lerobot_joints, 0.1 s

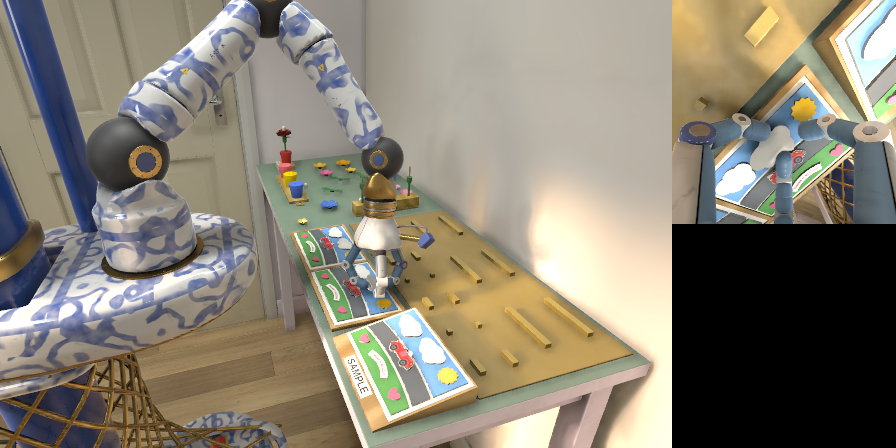R joints -33 50 -43 117 37 35 131, 435 -65 11, -11 -19 -98, -95 -26 16, 31, tips 0 -24 132, 21 12 132, -20 11 132. Torso joints 528. Base. Camera 191 -660 470, 25 86 -44, 96 -29 -3
{"j1.pos": -32.7, "j2.pos": 49.5, "j3.pos": -43.1, "j4.pos": 117.2, "j5.pos": 37.2, "j6.pos": 35.2, "j7.pos": 130.6, "grip.pos": 22, "thumb_x.pos": 0.0, "thumb_y.pos": -24.0, "thumb_z.pos": 132.0, "index_x.pos": 21.4, "index_y.pos": 11.9, "index_z.pos": 132.3, "middle_x.pos": -19.6, "middle_y.pos": 11.4, "middle_z.pos": 131.9, "t1.pos": 527.7, "forward.pos": 0.0, "left.pos": 0.0, "turn_left.pos": 0.0}

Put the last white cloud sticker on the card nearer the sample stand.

{"j1.pos": -32.7, "j2.pos": 49.5, "j3.pos": -43.1, "j4.pos": 117.2, "j5.pos": 37.2, "j6.pos": 35.2, "j7.pos": 130.6, "grip.pos": 22, "thumb_x.pos": 0.0, "thumb_y.pos": -25.0, "thumb_z.pos": 132.0, "index_x.pos": 21.5, "index_y.pos": 11.9, "index_z.pos": 132.4, "middle_x.pos": -18.7, "middle_y.pos": 10.8, "middle_z.pos": 131.5, "t1.pos": 527.7, "forward.pos": 0.0, "left.pos": 0.0, "turn_left.pos": 0.0}
